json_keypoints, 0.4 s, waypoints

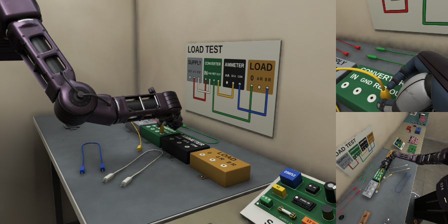R 507 -238 80, 0 75 -66, 100 1 1, 9, tips 14 24 104, 12 55 106, 5 37 55, -9 36 48, -19 34 44. Base. Camera -115 -974 337, 64 73 -21, 75 -66 0
{"arm": {"points": [506.4, -328.1, 160.0, 492.2, -238.4, 80.2, 521.7, -238.2, 80.6], "thumb": [14.0, 24.1, 104.5], "index": [12.4, 55.3, 105.6], "middle": [5.4, 36.9, 55.3], "ring": [-8.6, 35.7, 48.5], "little": [-18.6, 34.1, 44.4]}, "base": [0.0, 0.0, 0.000]}

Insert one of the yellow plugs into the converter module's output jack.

{"arm": {"points": [507.8, -282.8, 201.0, 494.2, -236.4, 90.4, 520.8, -236.1, 90.5], "thumb": [13.0, 25.7, 104.5], "index": [12.5, 54.1, 105.2], "middle": [5.4, 35.6, 61.4], "ring": [-8.5, 34.3, 53.4], "little": [-18.1, 33.1, 49.0]}}
